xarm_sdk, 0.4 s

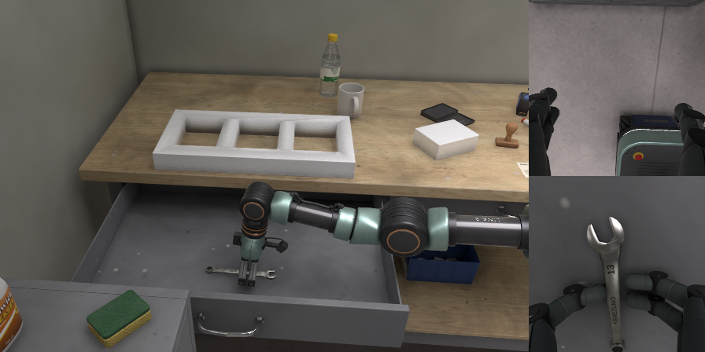R 726 -319 727, 11 0 -99, -1 100 -1, 18, tips 0 -19 130, 12 16 130, -12 16 131. L 544 237 525, 0 0 -100, 0 -100 0, 126, tips 0 75 145, 12 -74 147, -12 -74 147. Camera 585 547 1618, 10 -82 -56, -99 -12 0
right.set_servo_cartesian([726.2, -319.2, 726.9, -179.7, 6.1, -179.3])
right.set_gripper_position(120)
right.move_thumb(0.0, -19.1, 129.7)
right.move_index(11.5, 15.9, 129.7)
right.move_middle(-11.5, 15.8, 130.8)
left.set_servo_cartesian([544.3, 237.5, 524.6, -179.9, 0.1, 0.0])
left.set_gripper_position(850)
left.move_thumb(0.0, 75.2, 145.4)
left.move_index(11.5, -74.1, 146.5)
left.move_middle(-11.5, -74.1, 146.5)

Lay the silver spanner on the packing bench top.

right.set_servo_cartesian([725.5, -319.8, 725.8, -179.6, 6.1, -179.3])
right.set_gripper_position(41)
right.move_thumb(0.0, -14.3, 129.7)
right.move_index(11.5, 9.5, 131.0)
right.move_middle(-11.5, 8.0, 130.9)
left.set_servo_cartesian([544.2, 237.4, 524.4, -179.9, 0.1, 0.0])
